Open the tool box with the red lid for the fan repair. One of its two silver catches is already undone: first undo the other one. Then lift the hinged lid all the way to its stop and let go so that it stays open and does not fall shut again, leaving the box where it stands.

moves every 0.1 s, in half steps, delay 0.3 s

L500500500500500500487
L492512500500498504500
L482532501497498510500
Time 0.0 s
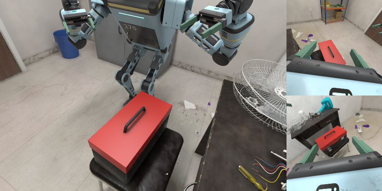C541 R430571441546537419412506453110e388616523 L546547393418540459459509591110e616592445

L466552502499496512500
L452570501501494514500
L442576501503494512500
L436574496506494508500
L432572494510494505500
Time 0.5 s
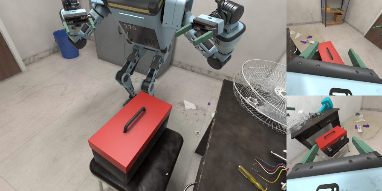C541 R430571441546537420412506453110e388616523 L540555393416534457456506590097e613601448

L428570492512494501500
L426568490514492497500e481510485
L425564488514490493500e476504469
L423562486515488489500e468500456
L423562486517486485500e455502445
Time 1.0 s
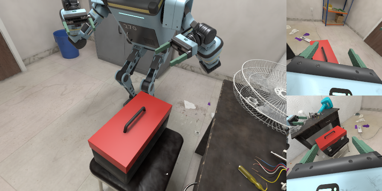C541 R430571441546537419412506453110e388616523 L521576391418534454451497587097e606613455

L423562484517484483500e437508440
L423560482517484481500
L423558480517482479500
L423558480515480479500
L421558480513480477500
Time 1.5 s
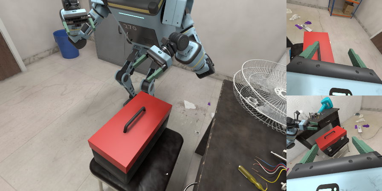C541 R430571441546537419412506453110e388616523 L500594387429550451439491579097e595615443

L423558482511480475500
L423556482512480473500e398486460
L423556484510482470500e413464449
L425558484506484470500e423448446
L429560482504484470500e421442451
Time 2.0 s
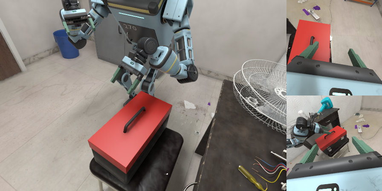C541 R430571441546537419412506453110e388616522 L478610382452571448424497565097e567617430

L431562482500486470500e416442461
L431566484496490470500e411442473
L439566487491496473500e421450486
L449564489487502479500e434464494
L464558494487506487500e456476498
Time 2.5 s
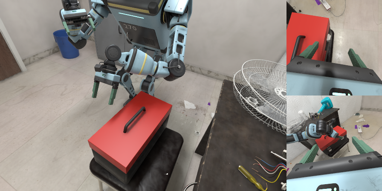C541 R430571441546537419412506453110e388616522 L458627376483581444417519553097e543604417

L476546497486508493500e478486499
L488528499492506498500e492492500
hold
L500502500500502502500
hold
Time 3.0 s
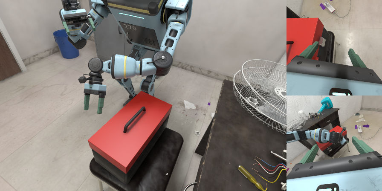C541 R430571441546537419412506453110e388616522 L447641374494575435422538551097e527595415

L500502500500500500500
L500506494e496494498
L501514482e496484494
L502522468e494480492
L504530462e492484494
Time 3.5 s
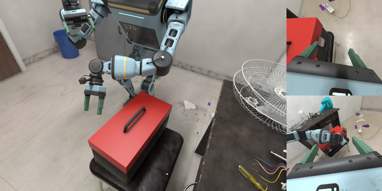C541 R430571441546537419412506453110e388616522 L447642374493575434423537551097e527595415

L504536462e490486497
L506540462e486490499
L506538470e488494501
L505532482e490498501
L504522492500500500500e492500502
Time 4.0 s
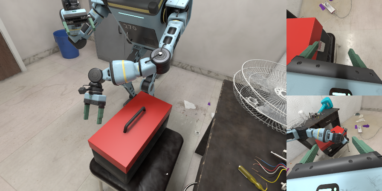C541 R430571441546537419412506453110e388616523 L447649365493575434422537551097e525591414

L502518498e494498502
L500516502
L498518502502500498500
L494522506500500496500
L489526509500500496500e475504515
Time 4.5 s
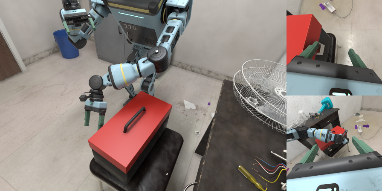C541 R430571441546537419412506453110e388616523 L448655361493574434422538550098e522589415

L487528509500500496500e469500516
L489530509498498494500e463500520
L492534508496498494500e461504524
L492536508496498494500e462510530
L496534504498498494500
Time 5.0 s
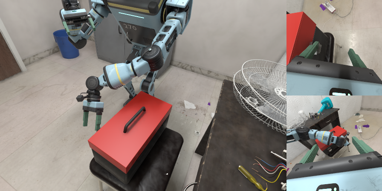C541 R430571441546537419412506453110e388616523 L444659363497573431425543550097e516589418

L500532502498498494500
L504522500498498496500
L504512500
hold
hold
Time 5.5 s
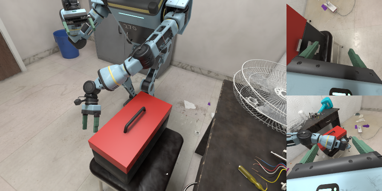C541 R430571441546537419412506453110e388616522 L441667365501570429427550547097e505592426

L504504502
L497494512502498498500
L495476522500496492500
L510448533497494482500
L542430536496490472500
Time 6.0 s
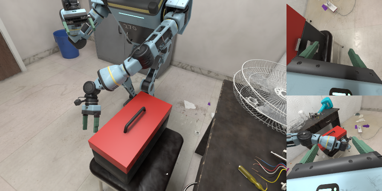C541 R430571441546537419412506453110e388616523 L442667365502570428428550547097e504593427

L570430530494488468500
L587438523494488466500
L599450516494488466500e534462462
L602462510494488468500e532460468
L588474505493490474500
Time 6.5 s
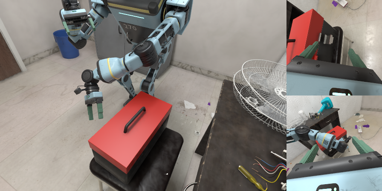C541 R430571441546537420412506452110e388616523 L452652374522564427437567540097e508585421

L566486502495492482500
L538494500499494490500
hold
hold
hold
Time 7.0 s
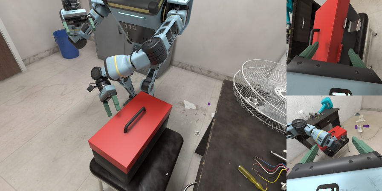C541 R430571441546537420412506453110e388616523 L472644376541554426451581532097e517578413

L514506493500500498497
L527510485500498498496
L529518484
L525522485500500502497
L519518489
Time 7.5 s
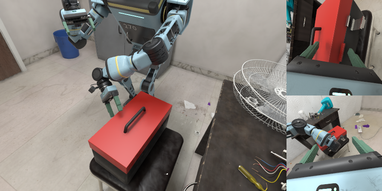C541 R430571441546537420412506453110e388616523 L475644375543553427452582531094e518578412

L512508493500500500497
L504496496
L502482496500500498497
L504462496
L506444494
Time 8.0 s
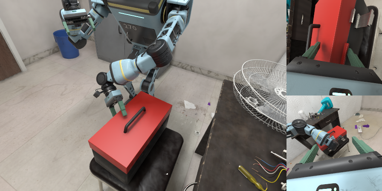C541 R430571441546537419412506453110e388616523 L481648372543553427451582531088e522579411

L513428489
L519418485e521426479
L529416480498498500500e527420479
L536420474500498502497
L548430467506500508496
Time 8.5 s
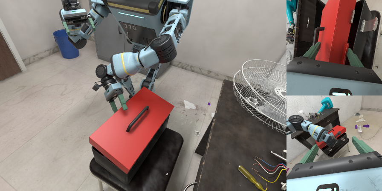C541 R430571441546537420412506453110e388616523 L482635371543554428452582532085e526572408

L556440461509500515500
L564452458511498517497
L569462454511498517500
L571474452511500517497
L571484454511500517500
